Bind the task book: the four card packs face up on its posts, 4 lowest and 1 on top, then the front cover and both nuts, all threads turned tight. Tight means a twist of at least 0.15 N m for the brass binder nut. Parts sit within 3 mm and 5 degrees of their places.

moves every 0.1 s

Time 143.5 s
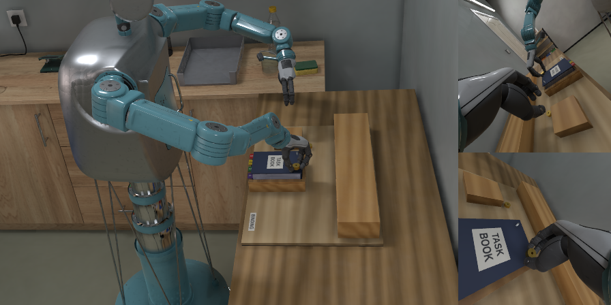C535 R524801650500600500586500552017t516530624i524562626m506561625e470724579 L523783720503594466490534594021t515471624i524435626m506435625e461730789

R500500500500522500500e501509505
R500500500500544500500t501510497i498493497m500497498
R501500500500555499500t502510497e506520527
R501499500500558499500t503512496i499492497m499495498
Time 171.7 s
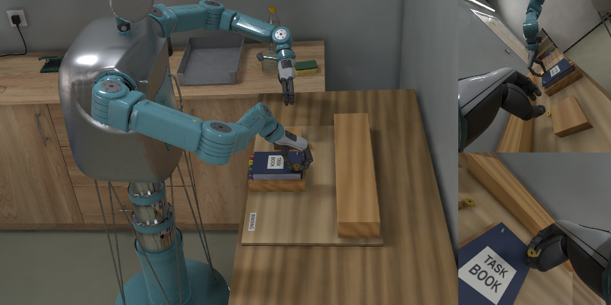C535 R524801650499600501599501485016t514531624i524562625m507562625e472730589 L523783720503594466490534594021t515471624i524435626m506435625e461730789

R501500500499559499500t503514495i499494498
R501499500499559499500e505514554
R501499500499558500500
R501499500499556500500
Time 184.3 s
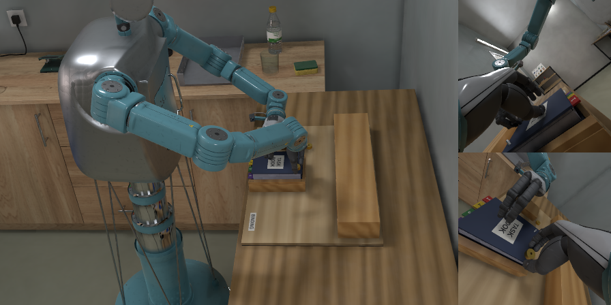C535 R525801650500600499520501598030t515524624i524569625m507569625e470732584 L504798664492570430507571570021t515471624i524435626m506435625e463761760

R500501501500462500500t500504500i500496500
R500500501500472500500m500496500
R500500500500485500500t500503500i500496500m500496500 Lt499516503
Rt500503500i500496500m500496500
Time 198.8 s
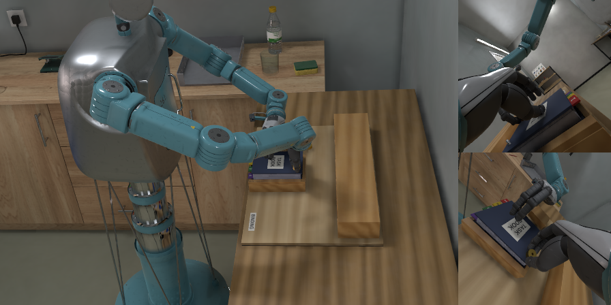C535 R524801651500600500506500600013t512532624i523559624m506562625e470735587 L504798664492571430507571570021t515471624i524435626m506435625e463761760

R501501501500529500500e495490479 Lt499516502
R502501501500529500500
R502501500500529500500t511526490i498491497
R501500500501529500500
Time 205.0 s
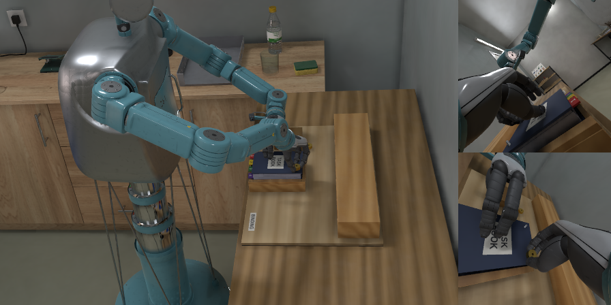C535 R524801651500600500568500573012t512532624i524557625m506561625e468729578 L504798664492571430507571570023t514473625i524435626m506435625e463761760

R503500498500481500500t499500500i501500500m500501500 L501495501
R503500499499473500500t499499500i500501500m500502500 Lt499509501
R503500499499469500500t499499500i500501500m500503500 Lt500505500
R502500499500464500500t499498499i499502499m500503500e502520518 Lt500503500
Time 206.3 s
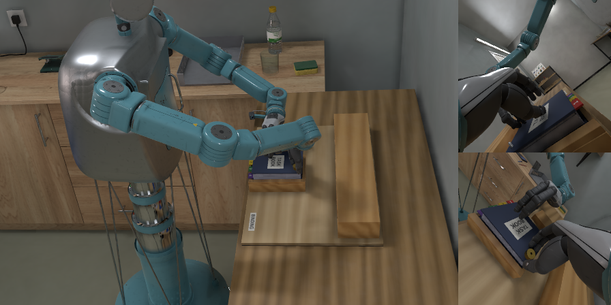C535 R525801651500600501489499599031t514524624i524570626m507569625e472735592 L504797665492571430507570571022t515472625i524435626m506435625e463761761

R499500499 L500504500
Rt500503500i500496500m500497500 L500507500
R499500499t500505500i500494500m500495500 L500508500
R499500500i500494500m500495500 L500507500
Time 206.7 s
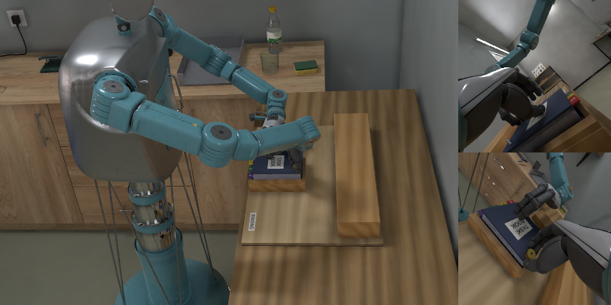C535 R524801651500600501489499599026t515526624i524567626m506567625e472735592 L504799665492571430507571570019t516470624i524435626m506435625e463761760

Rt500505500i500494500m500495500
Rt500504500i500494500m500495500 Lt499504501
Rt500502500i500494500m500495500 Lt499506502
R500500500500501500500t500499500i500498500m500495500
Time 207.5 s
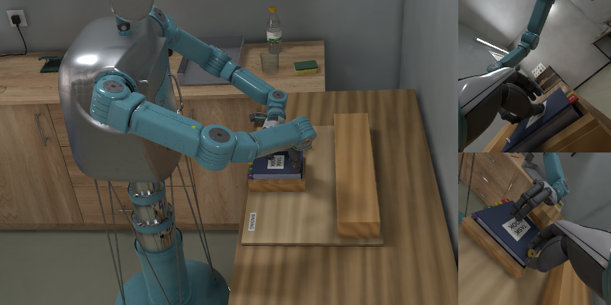C535 R524801651500600499504501600014t513531624i524560625m506561625e470735588 L504799665492571430507571570017t516467624i524435626m506435625e463762760

R501500501501528500500t504519494i498490497e494491478 Lt498511502
R501500501501529500500t506520494m500490496
R501500501500529500500t507521493 Lt499512502
R502500500500529500500t506524492i498492497m499488495
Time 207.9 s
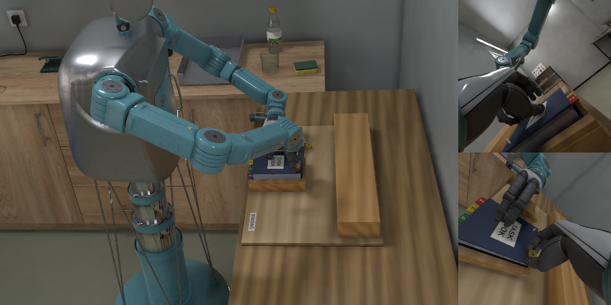C535 R524801651500600500543500590013t513531624i524557625m507562625e468731580 L504799665492571430508571570018t515468624i524435626m506435625e463762760

R502500500500528500500t506526490i498491496m499486493 Lt499513502
R503500500500527500500t507527490
R503499500501518500500m499485493 Lt498514501
Rt510526489i497493497
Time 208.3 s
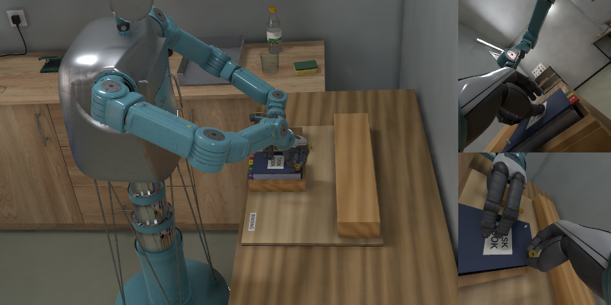C535 R524801651500600500569500572012t510532624i524555624m507562625e468729578 L504799665492571430508571570018t515469624i524435626m506435625e463762760

R502499500500502500500 Lt498514501
Lt499514502
hold
Rt512526490i498492497 Lt499514502
hold
R501500500500500500500 Lt499514502
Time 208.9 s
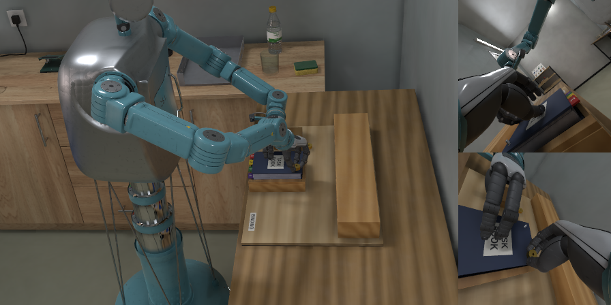C535 R524801651500600500571500570012t511532623i524556624m505562625e468729578 L504799664492571430508571570020t515470624i524435626m506435625e463762759

hold
Lt499515503
hold
R501500500500499500500t508516495i498495498m500491496 Lt498515503
R502500501500494500500t501503500i500499500m500498500 Lt498516502
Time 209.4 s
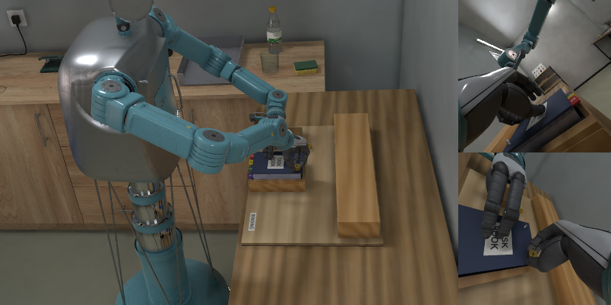C535 R524801651500600500570499571012t511532623i524556624m505562625e468729577 L504798664492571430507571570020t515470625i524435626m506435625e463762760

R503496501500494500500t500499500i500501500m500501500 L500503502
R503486500500502501500t500499500i500502500m500502500 L502494503
R501477496500507500500t500499499i500502499 L507487508503499500500
R497472486502502498500t501499500i500503500m500503500 L516485516510498499500
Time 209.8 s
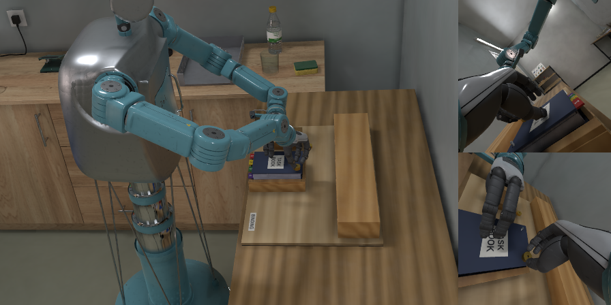C535 R524796651500600501570499571015t511530624i524558624m505564625e468726576 L505796666492572431507570572031t514481626i524435626m506435625e463760762

R492476474504495497500t502493500i500511501m500508500e484484470 L525488524517497499500t500499499
R489484461507490496500t503493501i500511501m501506500 L531492528521495499500t501489499
R486491453508487496500t503500501i500503501m501499500 L534496531523495500500t502492498i500496500m500496500
R485494450509486495500 L534498532524495500500t501496499i500494500m500494500
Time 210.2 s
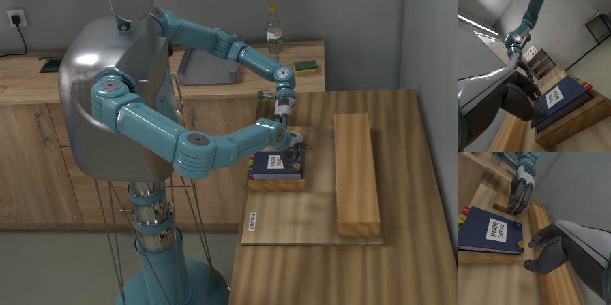C535 R521788639505600508563491577029t513525624i524568625m506570625e458722562 L515793676496586449504551586029t514479626i524435626m506435625e471747767

R486494450509486495500t502504500 L535501532525495499500e521465500
R486495450508485495500 L534508531525495499500e520470493
R486495451508485495500t501501500 L532515529522495499500e517479487
R487495455508486495500 L527521525518496499500e512491483
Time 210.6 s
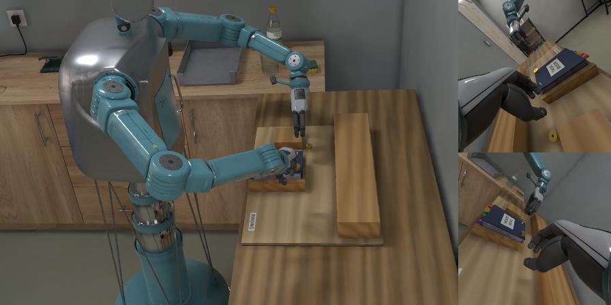C535 R515785616509597523543475587021t515528624i524564626m506565625e443727550 L531797692499599485496515599033t515477625i524430626m506429625e479735765

R489495461507488495500 L522523521513497499500e508499483
R492496471506491496500 L515520514509498500500
R495498482504494498500 L509514508505499500500
R498500492 L504506503
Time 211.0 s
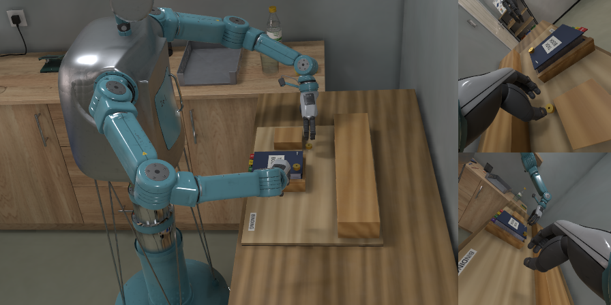C535 R511784604511594533529465589021t515529625i524564626m506565625e436729547 L538804699499600499493500600033t515477625i524430626m506429625e482735758

L501502502501500499500
R500500501
hold
hold
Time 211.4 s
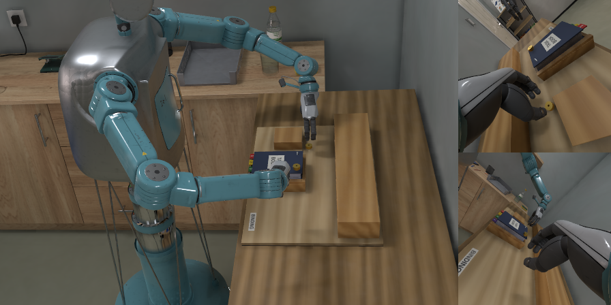C535 R511784603510594533529465589021t515529625i524564626m506565625e436729547 L538805700500600500493500600033t515477625i524430626m506429625e482735759

L499510499
L499520499
L499523499
L499520500
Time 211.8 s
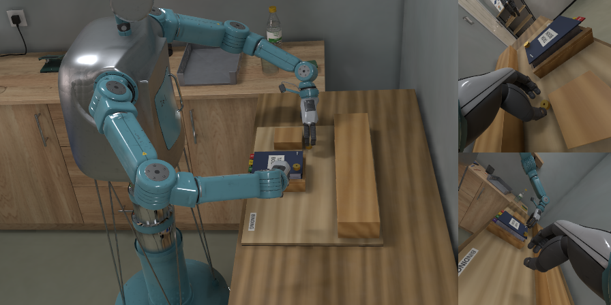C535 R511784603510594533529466589021t515529625i524564626m506565625e436729547 L538811700500600500493500600033t515477625i524430626m506429625e481739756

L499517500500499500500
L499514500
L500508500
hold
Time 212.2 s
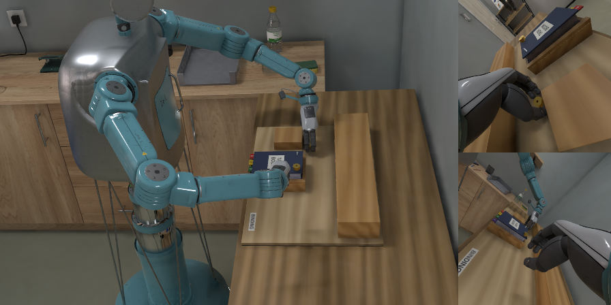C535 R511784603510594533529466589021t515529625i524564626m506565625e436729547 L538817700500600500492500600033t515477625i524430626m506429625e481742753

hold
L500500500t500496500i500504500m500502500
Lt500493500i500506500m500505500
Li500506500
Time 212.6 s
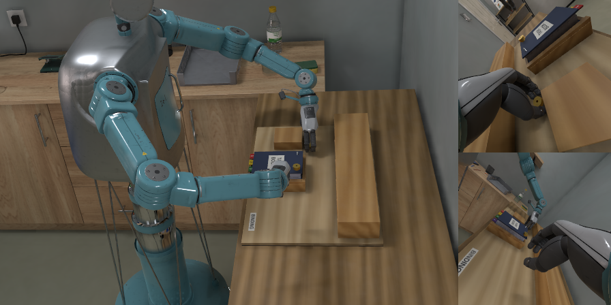C535 R511784603510594533529465589021t515529625i524564626m506565625e436729547 L538817700500600500492500600028t515474625i524432626m506431625e481742753

Lt500494500i500506500m500505500
Lt500495500i500506500m500505500
Lt500494500i500506500m500505500
Lt500499499i500502499m500505500
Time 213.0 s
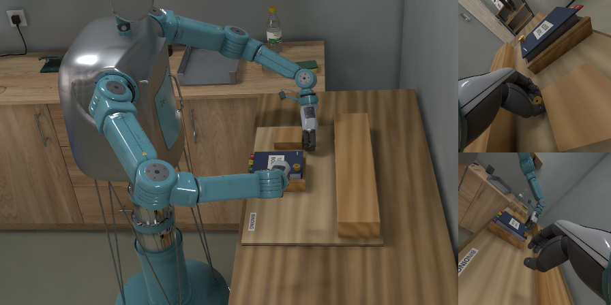C535 R511784603510594533529465589021t515529625i524564626m506565625e436729547 L538817700500600500492500600017t515470625i524439626m506437626e481742753

Lt501496499i499503499m500501500
Lt501490497i499505498m500502498
Lt502485496i499507498m500504498
Lt501484495i499508498m500505497
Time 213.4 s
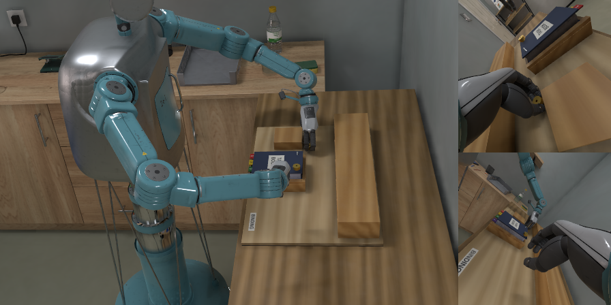C535 R511784603510594533529466589021t515529625i524564626m506565625e436729547 L538817700500600500492500600015t515468624i525439626m506437625e481742753

Lm500506498
Lt501487496
Lt502487496
Lm499507497
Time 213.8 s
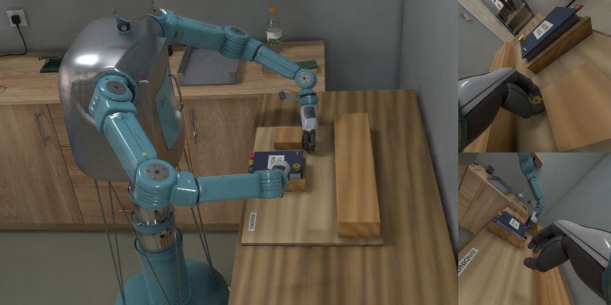C535 R511784603510594533529465589021t515529625i524564626m506565625e436729547 L538817700500600500492500600014t514467624i525440626m507437625e481742753

hold
L500494500
L500483500
L500470500
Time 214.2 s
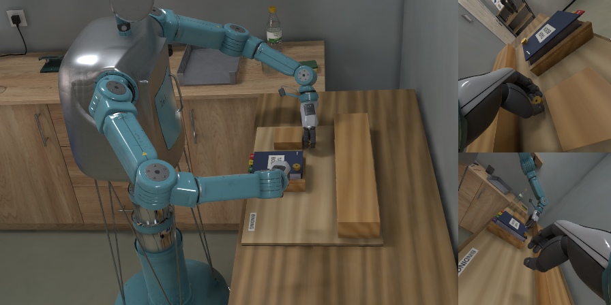C535 R511784603510594533529465589021t515529625i524564626m506565625e436729547 L538812700500600500492500600014t514467624i525440626m506437625e481740755

L500461499e504478516
L499462495500496501500e503477516
L496472490500487501500e500481517
L494483486500479500500e498485517
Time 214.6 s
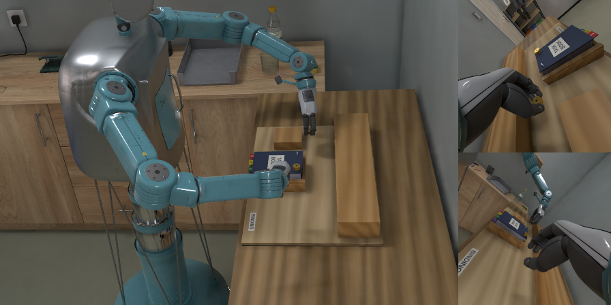C535 R511784603510594533529465589021t515529625i524564626m506565625e436729547 L537799697500600501480499598014t514467624i525440626m506437625e481732762

L493490483500473500500e498485514
L492495481500470500500
L491496479499470501500e500495503
L491496479499470501500e500504498
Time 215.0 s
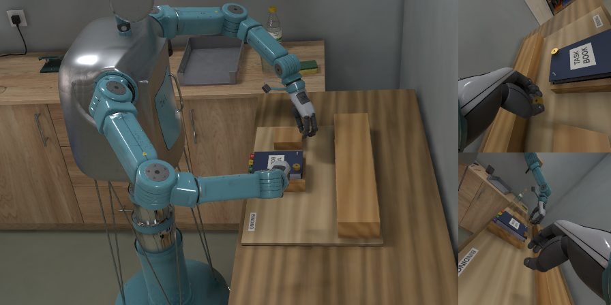C535 R511784603510594533529465589021t515529625i524564626m506565625e436729547 L533797689499600501443499582014t514467624i525440626m506437625e481727766

L491497479499469500500e501510492
L492496479500468499500
L493495478500468499500
L493495479500468499500
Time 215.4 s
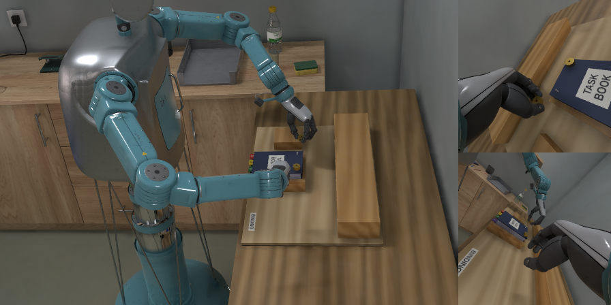C535 R511784603510594533529466589021t515529625i524564626m506565625e436729547 L530795680500600501413499549014t514467624i525440626m506437625e482732760

L492496479499469500500
L492497481499470500500t503487496i498508497
L494497484500471500500
L495501487501477500500e504506471
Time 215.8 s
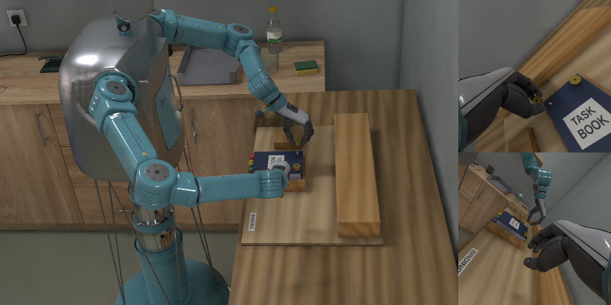C535 R511784603510594533529466589021t515529625i524564626m506565625e436729547 L527794672500600500400500508014t515468624i524440626m506437625e484738748

L496506490500487500500
L497509494
hold
hold
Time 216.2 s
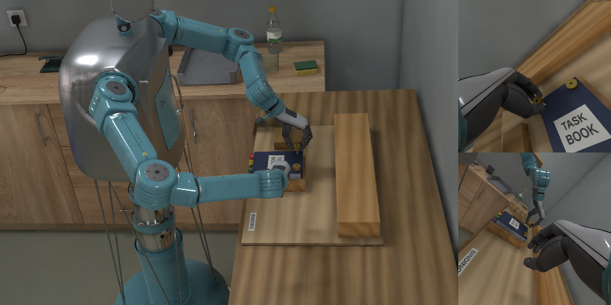C535 R511784603510594533529466589021t515529625i524564626m506565625e436729547 L526796670500600500400500501014t515468624i524440626m506438625e485739742

L500500500501500500500
hold
hold
hold
L500501500
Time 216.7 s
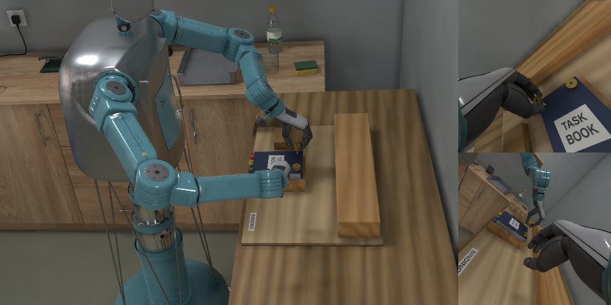C535 R511784603510594533529466589021t515529625i524564626m506565625e436729547 L526796670500600500400500501014t515468624i524440626m506438625e485739742

L500502499
L500504499499500500500
L500505500
L500505501
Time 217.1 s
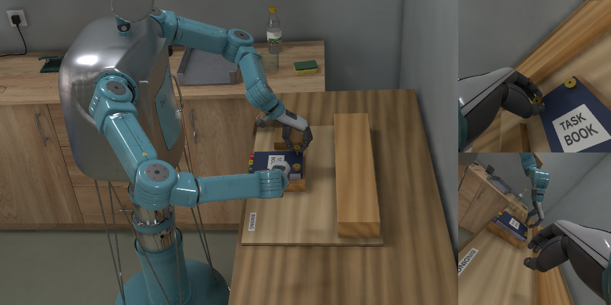C535 R511784603510594533529466589021t515529625i524564626m506565625e436729547 L526798670500600500400500501014t515468624i524440626m506438625e484740742

L500505500
L500506500
L500506500
L500504500
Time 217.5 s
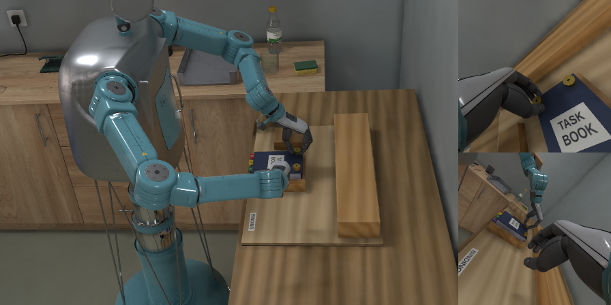C535 R511784603510594533529466589021t515529625i524564626m506565625e436729547 L526800670500600500400500501014t515468624i524440625m506438625e484741742

hold
hold
L500500500500505500500
L500500500500512500500
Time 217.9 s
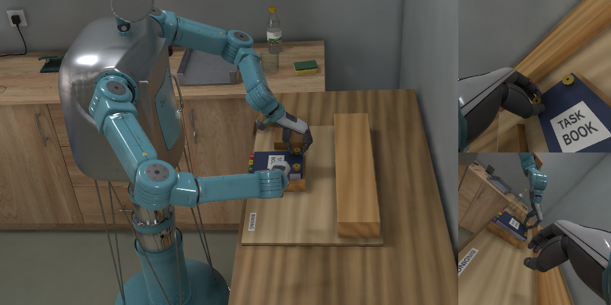C535 R511784603510594533529465589021t515529625i524564626m506565625e436729547 L526800670500600500400500506014t515468624i524440625m506438625e484741742

L500500500500529500500e501489521
L500500500500545500500
L500500501500549500500
L500500501499542500500
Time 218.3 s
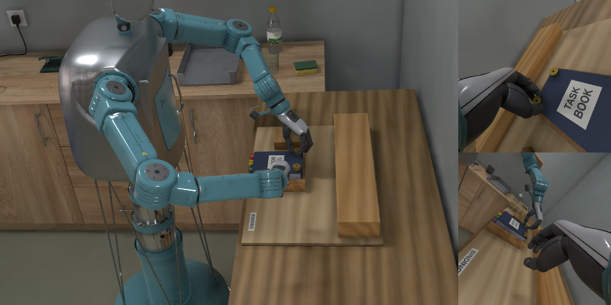C535 R511784603510594533529466589021t515529625i524564626m506565625e436729547 L526800670500600500416500554014t516468624i524440625m506438625e484736752

L501500500499525500500e503486507
L501500500500510500500
hold
Lt500488497i498506498m500504499
hold
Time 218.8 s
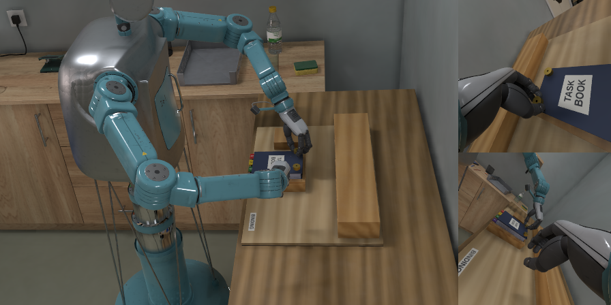C535 R511784603510594533529465589021t515529625i524564626m506565625e436729547 L526800670500600500431500572014t516468625i524440625m506438624e485732754

L501500500500497500500t500494498i499503499m500502499
L502501499500492500500t501500500i501500500m500500499
L502502499500479500500t500501500i501499500m500499500
L501502500500461500500t500501500i500498500m500498500
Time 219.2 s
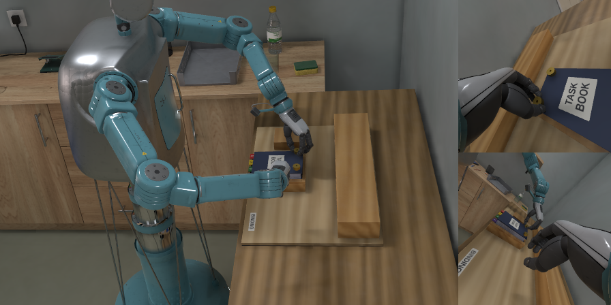C535 R511784603510594533529466589021t515529625i524564626m506565625e436729547 L527800670499600500421500562017t516471625i524440625m506438624e484734753

L500501499500448500500t500501499i500497500m500497500e498521473
L500499499500443499500t500502500i500497500m500497500
L501499499500442499500t500504500i500493500m500495501
L500500500501442500500t500504500e496513447
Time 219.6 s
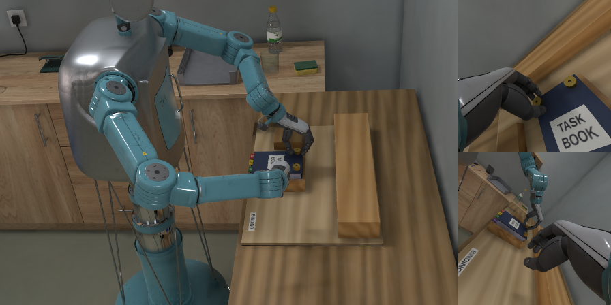C535 R511784603510594533529466589021t515529625i524564626m506565625e436729547 L527800670500600499401500489023t516473625i524436625m506435625e483743739

L499500500501442500500t500502500
L499500500501442500500
L499501500501444500500t500493500i500505500m501505500e494492443
L498501499501448500500e497478446
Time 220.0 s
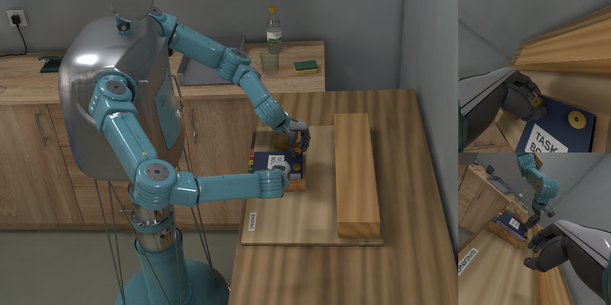C535 R511784603510594533529466589021t515529625i524564626m506565625e437729547 L527801670500600499441499419028t515475625i524432626m506433625e481744716

L500499500501456500500t500493500i500506500m500505500e497474453
L500499500500478500500t500494500i500506500m500505500e499482477
L500499500500504499500t500499500i500506500m500500499
L501499500500530500500t500498499i499501499m500502499e513497531
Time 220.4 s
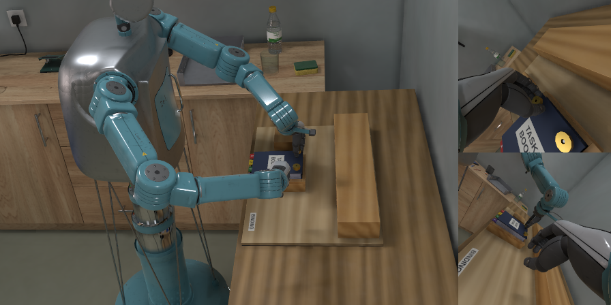C535 R511784603510594533529465589021t515529625i524564626m506565625e436729547 L527800670501600500471500404017t515469625i525438626m507436626e481737706

L501500500500546500500t501492497i499502499m500504498
L500500501500554500500t501485495i499504498m499508497
L499500501500557500500t501483495i499506498m499508497
L500500501500558500500i499506498
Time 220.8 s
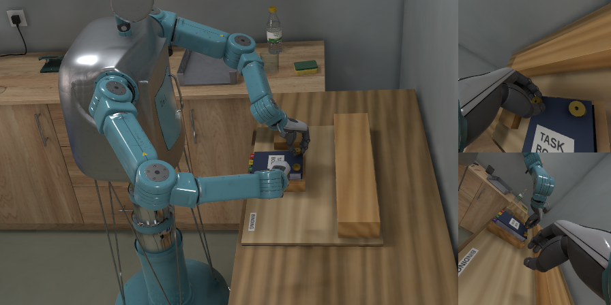C535 R511784603510594533529465589021t515529625i524564626m506565625e436729547 L527801670500600500415500448013t517467624i524440625m506438625e487735726

L501500502500558500500t498485495e506484551
L501500502500557500500
R500500500 L501500502500557500500
L502500502500557500500t497486495e500479533
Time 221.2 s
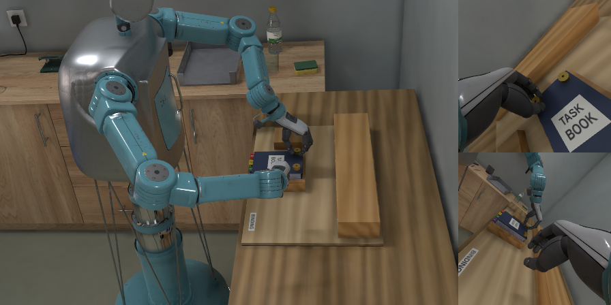C535 R511784603510594533529465589021t515529625i524564626m506565625e436729547 L526801670500600500404500528012t518466624i524441625m506438625e488729745

L502500502500553500500t497489497i499504499m500506498
L504499501499531500500t499496499i500502499m500502499
L504499501499503500500t500501500i500499500m500499500
L503500501500475500500t500501500
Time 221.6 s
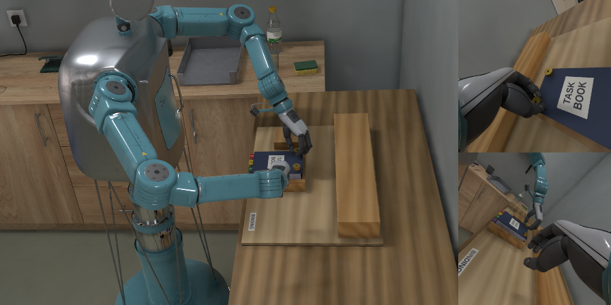C535 R511784603510594533529465589021t515529625i524564626m506565625e436729547 L526801670499600500426500567014t518468625i524440625m505437625e488723751

L503500501501454500500t500501500i500498500m500498500e499520483
L502500500500444499500t499501500i500498500m500497500
L502499499500442499500t499505500i500495500m500495500e500519460
L501500499500442499500t499505499i500493500
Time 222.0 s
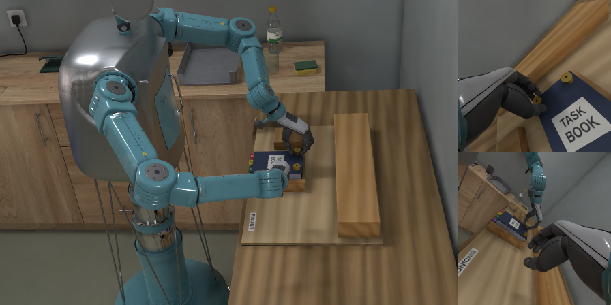C535 R511784603510594533529466589021t515529625i524564626m506565625e436729547 L527801671499600500400499501021t517472625i524437625m506434625e488732740

L501500499500442500500t498505499m501498500e496515448
L500500499500442500500t498502499i500497500m501499500
L500500499501443500500t498497500i500501500m501502500
L499500499501446500500t499495500i500503500m500505500
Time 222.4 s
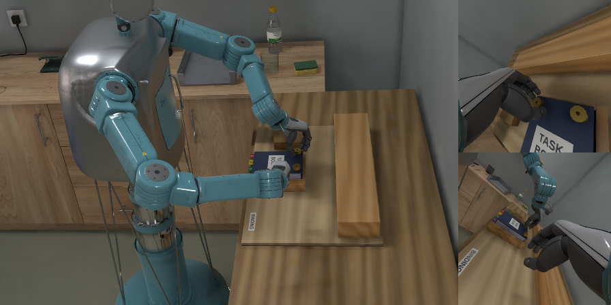C535 R511784603510594533529466589021t515529625i524564626m506565625e436729547 L527800670500600499425500434029t516476624i524431625m506432625e485738719

L499500499500449500500
L498501500500464500500t500496500i500503500m500505500
L499501500501489500500t500497500i500503500m500500501e496495487
L501500500500515500500t500497501i500503501m500499500
